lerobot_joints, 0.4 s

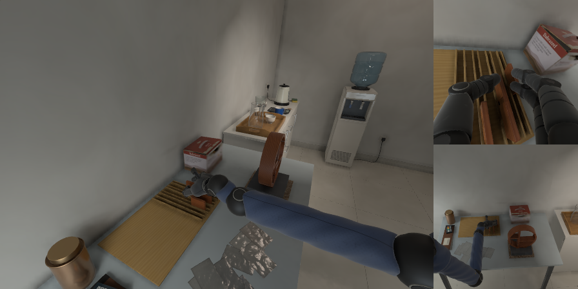R joints -1 21 21 85 15 -42 95, 705 -845 89, 53 -65 -55, -63 -73 26, 20, tips 0 -22 177, 15 20 178, -15 20 178. Torso joints 913. Base. Camera 509 -146 657, 11 -89 -45, -99 -12 0
{"j1.pos": -1.0, "j2.pos": 21.2, "j3.pos": 20.9, "j4.pos": 85.1, "j5.pos": 15.2, "j6.pos": -42.3, "j7.pos": 94.5, "grip.pos": 13, "thumb_x.pos": 0.0, "thumb_y.pos": -21.9, "thumb_z.pos": 176.5, "index_x.pos": 15.2, "index_y.pos": 20.4, "index_z.pos": 178.4, "middle_x.pos": -15.2, "middle_y.pos": 20.4, "middle_z.pos": 178.0, "t1.pos": 913.0, "forward.pos": 0.0, "left.pos": 0.0, "turn_left.pos": 0.0}

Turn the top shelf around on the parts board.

{"j1.pos": -0.9, "j2.pos": 21.0, "j3.pos": 20.8, "j4.pos": 84.2, "j5.pos": 15.2, "j6.pos": -41.5, "j7.pos": 94.5, "grip.pos": 13, "thumb_x.pos": 0.0, "thumb_y.pos": -21.9, "thumb_z.pos": 176.6, "index_x.pos": 15.2, "index_y.pos": 21.0, "index_z.pos": 178.0, "middle_x.pos": -15.2, "middle_y.pos": 21.0, "middle_z.pos": 178.0, "t1.pos": 912.9, "forward.pos": 0.0, "left.pos": -0.1, "turn_left.pos": 0.0}
